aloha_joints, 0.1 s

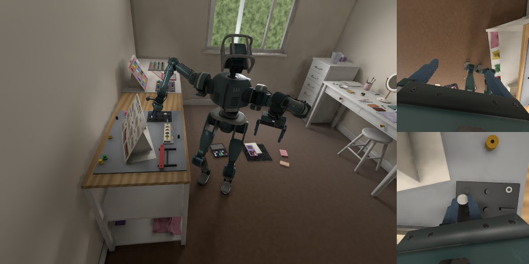R joints 57 117 -86 129 -119 55 71, 249 -534 53, 21 -30 -93, -71 -70 6, 24. L joints 109 52 -81 83 100 -115 34, 478 327 318, 0 0 -100, 0 -100 0, 110. Torso joints 330. Base. Camera 1379 285 906, -76 -28 -59, -40 92 7
[1.906, 0.911, -1.414, 1.449, 1.738, -2.010, 0.592, 1.00, 0.995, 2.048, -1.502, 2.251, -2.081, 0.957, 1.242, 0.21, 0.330, 0.000, 0.000, 0.000]

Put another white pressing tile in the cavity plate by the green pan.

[1.906, 0.910, -1.414, 1.448, 1.738, -2.010, 0.592, 1.00, 0.987, 1.954, -1.372, 2.268, -1.958, 1.119, 1.177, 0.18, 0.330, 0.000, 0.000, 0.000]
